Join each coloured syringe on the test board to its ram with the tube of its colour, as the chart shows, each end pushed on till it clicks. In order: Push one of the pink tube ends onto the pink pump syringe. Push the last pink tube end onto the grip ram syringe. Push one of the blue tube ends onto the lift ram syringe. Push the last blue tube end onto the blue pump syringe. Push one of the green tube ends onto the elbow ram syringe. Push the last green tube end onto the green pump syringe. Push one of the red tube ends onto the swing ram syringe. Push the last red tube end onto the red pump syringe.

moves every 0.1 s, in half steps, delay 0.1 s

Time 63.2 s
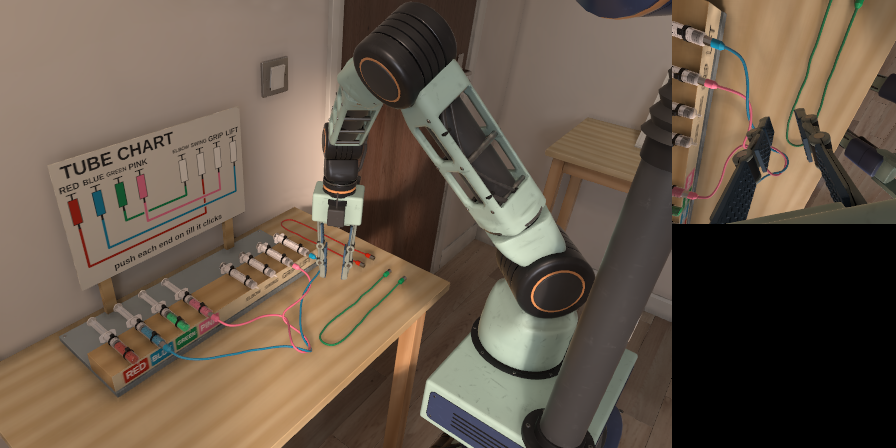C532 R514662477499600500598501481031e523537411

R606504567501538499500e503510558
R602506566501536499500e500516564
R602514566501532499500e501522574
R589538558500528500500
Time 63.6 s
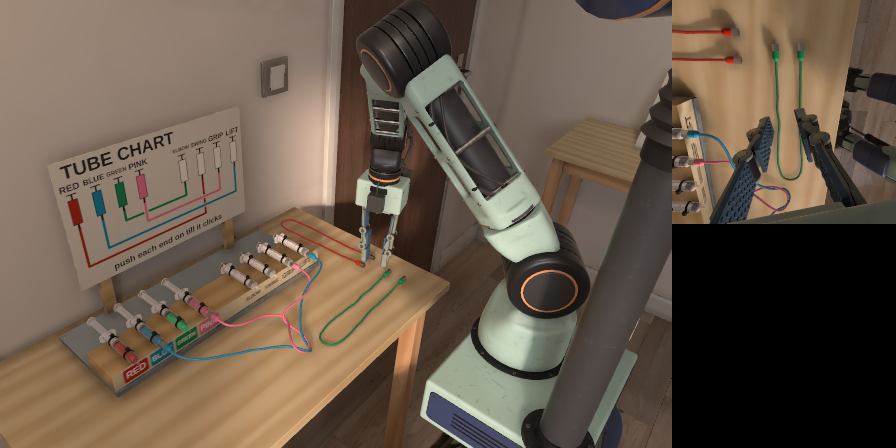C532 R536664491499600500589501455031e524540426

R567574544500526500500
R539586526501518499500
R517574512501508499500
R501548501
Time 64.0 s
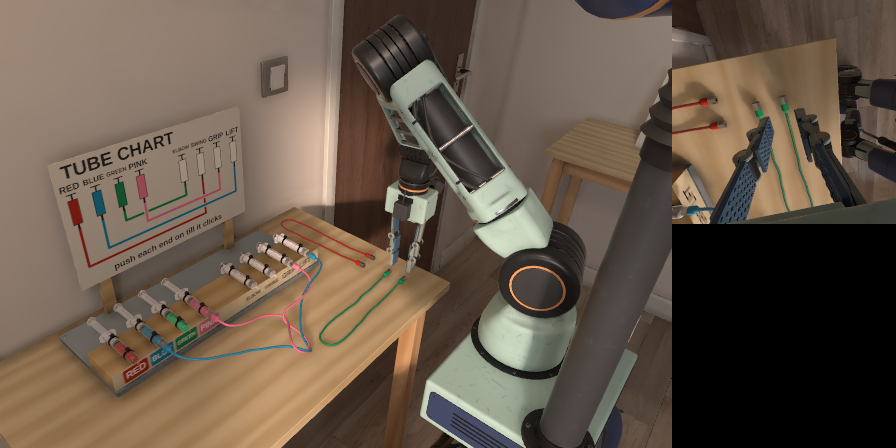C532 R549678499500600499581500441031e523549442

R497522497
R499504499
hold
hold
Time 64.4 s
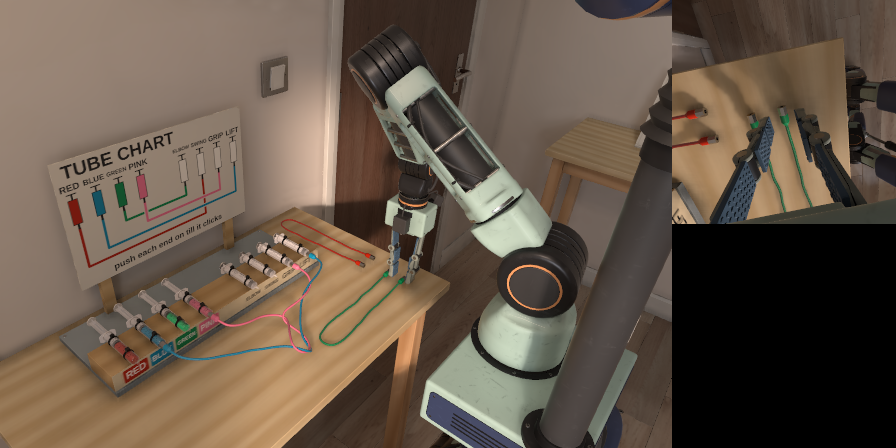C532 R549683499500600500581500441031e522550444

R500504500500502500500
R501508499500504500500
R501510499
R501510499500502500500
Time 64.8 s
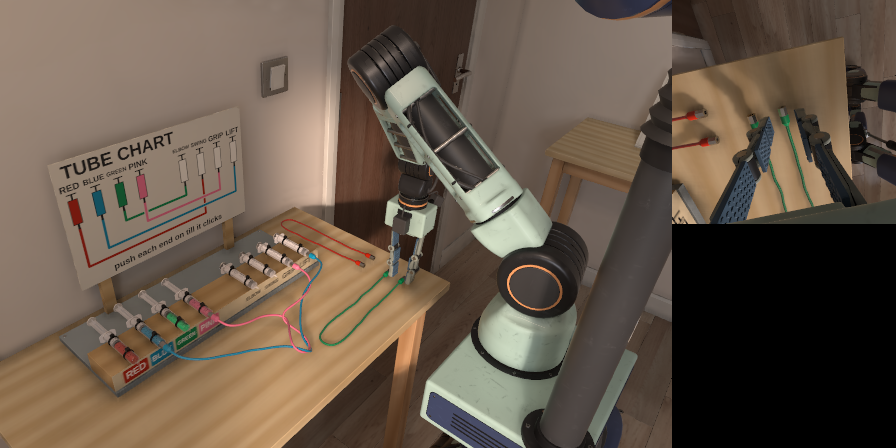C532 R549684499500600500580500439031e522551444

R500512500
R499512501
R499510501e493510501
R500510500
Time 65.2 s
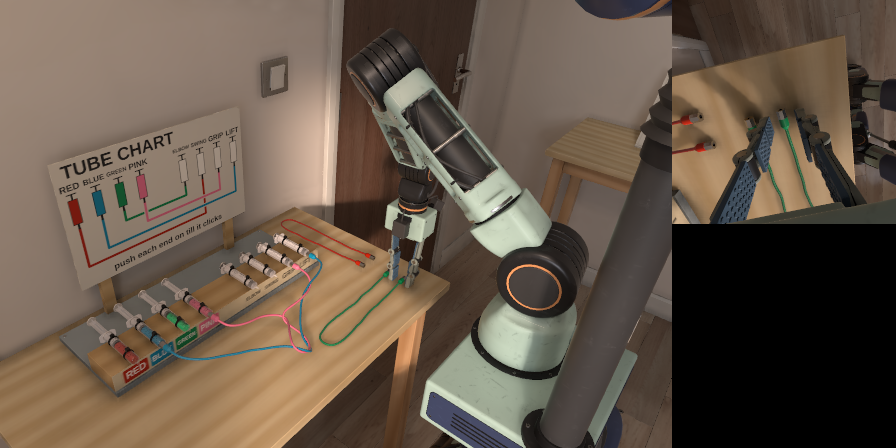C532 R549686499500600500579500439031e521553445

R500512500
R500500500
hold
hold
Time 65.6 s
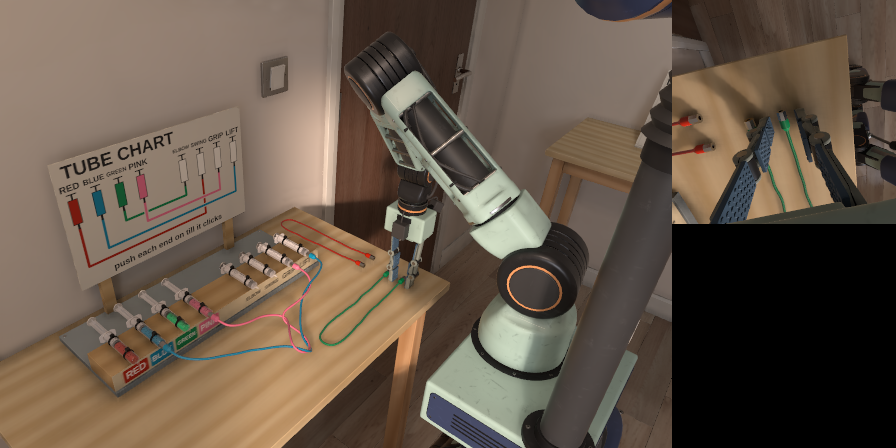C532 R549687499500600500579500439031e521553445

hold
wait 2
R500500500500500500468
hold
hold
